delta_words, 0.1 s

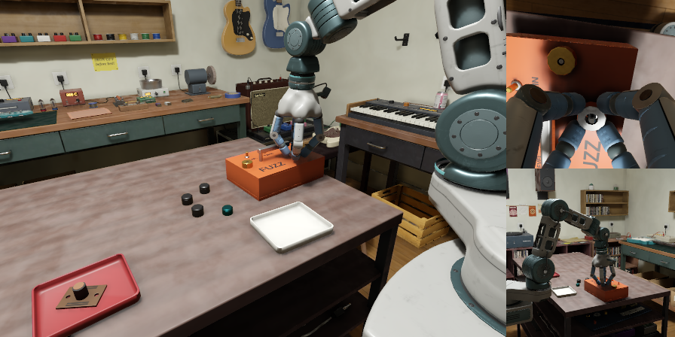R 101 260 693, -4 100 7, -9 6 -99, 24, tips 0 -21 157, 22 0 157, 0 22 157, -21 0 157. Base. Camera 1222, -1 41 91, 100 3 0

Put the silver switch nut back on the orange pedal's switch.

R down 4 tipaway 0 close 16t500503499i495501498m500495498r505501498 B500500500
